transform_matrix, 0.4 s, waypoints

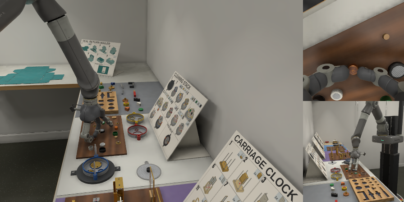R 524 59 18, 0 0 -100, 78 63 0, 12, tips 0 -19 158, 30 123 159, 0 16 160, -30 125 157. Base. Camera 188 -901 613, 52 76 -38, 83 -56 2
matrix: -0.627 0.779 0.003 0.524 0.779 0.627 -0.002 0.059 -0.003 0.001 -1.000 0.018; gripper: 0.012; thumb: 0.000 -0.019 0.158; index: 0.030 0.123 0.159; middle: 0.000 0.016 0.160; ring: -0.030 0.125 0.157
base: 0.000 0.000 0.000

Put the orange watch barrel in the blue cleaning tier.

matrix: -0.615 0.789 -0.002 0.524 0.789 0.615 -0.002 0.059 0.000 -0.003 -1.000 0.028; gripper: 0.000; thumb: 0.000 -0.015 0.156; index: 0.030 0.112 0.167; middle: 0.000 0.010 0.158; ring: -0.030 0.112 0.167
base: 0.000 0.000 0.001
